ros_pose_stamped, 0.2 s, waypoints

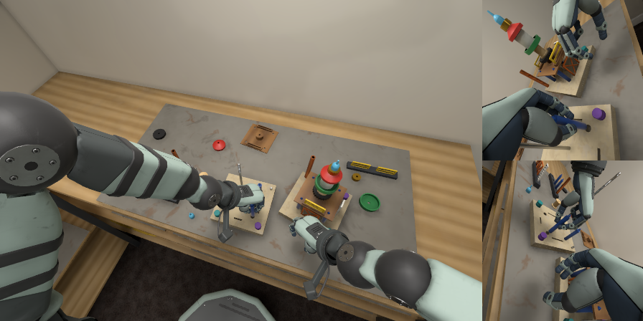R 390 -144 93, 0 0 -100, 71 71 0, 32, tips 13 17 105, 20 62 105, 5 62 105, -8 34 55. L 433 -3 89, 0 0 -100, -71 71 0, 4, tips 13 -29 104, 20 -46 105, 5 -45 105, -8 -37 47. Base. Camera 219 -87 675, 50 23 -83, 32 -94 -7
right_pose: {position: {x: 0.3900, y: -0.1442, z: 0.0925}, orientation: {x: -0.384, y: -0.923, z: 0.000, w: 0.000}}
right_gripper: {position: 0.0320}
right_thumb: {thumb_x: 0.0129, thumb_y: 0.0171, thumb_z: 0.1048}
right_index: {index_x: 0.0201, index_y: 0.0617, index_z: 0.1051}
right_middle: {middle_x: 0.0052, middle_y: 0.0616, middle_z: 0.1050}
right_ring: {ring_x: -0.0083, ring_y: 0.0336, ring_z: 0.0553}
left_pose: {position: {x: 0.4331, y: -0.0027, z: 0.0892}, orientation: {x: -0.383, y: 0.924, z: 0.000, w: 0.001}}
left_gripper: {position: 0.0040}
left_thumb: {thumb_x: 0.0125, thumb_y: -0.0293, thumb_z: 0.1039}
left_index: {index_x: 0.0199, index_y: -0.0464, index_z: 0.1048}
left_middle: {middle_x: 0.0050, middle_y: -0.0455, middle_z: 0.1049}
left_ring: {ring_x: -0.0083, ring_y: -0.0366, ring_z: 0.0467}
base: {forward: 0.0000, left: 0.0000, turn_left: 0.000}

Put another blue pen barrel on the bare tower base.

right_pose: {position: {x: 0.3900, y: -0.1441, z: 0.0925}, orientation: {x: -0.384, y: -0.923, z: 0.000, w: 0.000}}
right_thumb: {thumb_x: 0.0130, thumb_y: 0.0171, thumb_z: 0.1048}
right_index: {index_x: 0.0201, index_y: 0.0611, index_z: 0.1050}
right_middle: {middle_x: 0.0052, middle_y: 0.0617, middle_z: 0.1050}
right_ring: {ring_x: -0.0083, ring_y: 0.0336, ring_z: 0.0554}
left_pose: {position: {x: 0.4325, y: -0.0028, z: 0.0889}, orientation: {x: -0.383, y: 0.924, z: 0.000, w: 0.001}}
left_gripper: {position: 0.0000}
left_thumb: {thumb_x: 0.0122, thumb_y: -0.0389, thumb_z: 0.1009}
left_index: {index_x: 0.0188, index_y: -0.0434, index_z: 0.1037}
left_middle: {middle_x: 0.0047, middle_y: -0.0387, middle_z: 0.1012}
left_ring: {ring_x: -0.0083, ring_y: -0.0362, ring_z: 0.0467}
